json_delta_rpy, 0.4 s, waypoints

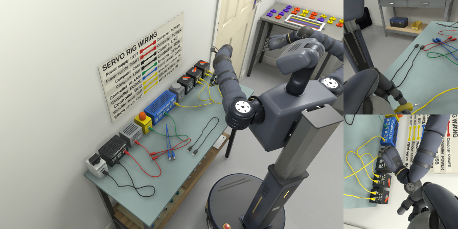R 507 -221 341, 67 -4 -74, 6 100 0, 17, tips 15 25 124, 15 69 125, 6 43 74, -10 40 66, -22 39 60. L 536 99 149, 5 50 -86, 99 -14 -2, 1, tips 16 -35 124, 17 -57 125, 7 -45 63, -10 -43 56, -22 -42 51. Base. Camera -531 743 1172, 64 -23 -73, -33 -94 0

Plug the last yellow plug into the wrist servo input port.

{"right": {"position": {"x": 0.8, "y": 1.5, "z": 0.1}, "rotation": {"roll": -0.1, "pitch": 0.0, "yaw": 0.0}, "thumb": {"thumb_x": 0.1, "thumb_y": 0.0, "thumb_z": 0.0}, "index": {"index_x": 0.1, "index_y": -0.5, "index_z": 0.1}, "middle": {"middle_x": -0.1, "middle_y": 0.1, "middle_z": 0.2}, "ring": {"ring_x": 0.0, "ring_y": 0.0, "ring_z": -0.1}, "little": {"little_x": 0.2, "little_y": 0.1, "little_z": 0.0}}, "left": {"position": {"x": 45.5, "y": 46.7, "z": -31.3}, "rotation": {"roll": 0.2, "pitch": 0.3, "yaw": -27.9}, "grip": 0.00, "thumb": {"thumb_x": 3.1, "thumb_y": -27.4, "thumb_z": -12.0}, "index": {"index_x": 4.2, "index_y": 26.0, "index_z": -13.1}, "middle": {"middle_x": 0.0, "middle_y": 0.0, "middle_z": -0.1}, "ring": {"ring_x": -0.1, "ring_y": -0.3, "ring_z": -0.1}, "little": {"little_x": 0.5, "little_y": 0.4, "little_z": 0.2}}}
